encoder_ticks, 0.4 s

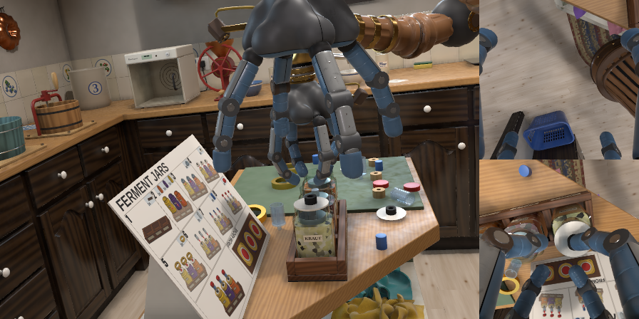R joints -5 9 -8 93 1 -102 6, 598 -133 194, 0 0 -100, 99 12 0, 48, tips 0 -33 179, 33 0 179, 0 34 179, -33 0 179. L joints -12 27 10 89 -5 -116 90, 712 193 344, 0 0 -100, 0 -100 0, 195, tips 0 110 179, 110 0 179, 0 -110 179, -110 0 179. Torso joints 690. Base. Camera 912 736 491, -19 -94 -26, -96 24 -14
1995,2153,1956,3106,2065,887,2119,48,0,-33,179,33,0,179,0,34,179,-33,0,179,1913,2357,2165,3062,1988,732,3077,195,0,110,179,110,0,179,0,-110,179,-110,0,179,690,0,0,2048

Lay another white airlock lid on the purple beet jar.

2068,2055,2005,3243,2049,843,1976,47,0,-34,179,34,0,179,0,34,179,-33,0,179,1913,2357,2165,3060,1988,733,3076,195,0,110,179,110,0,179,0,-110,179,-110,0,179,690,0,0,2048
